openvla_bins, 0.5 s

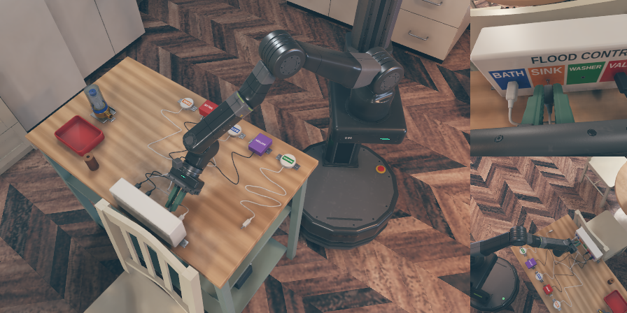R -205 159 1311, -49 87 9, -79 -48 39, 12. Base. Camera 1202, -6 -58 -81

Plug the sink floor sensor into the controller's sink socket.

120 136 122 128 128 128 0 128 128 128
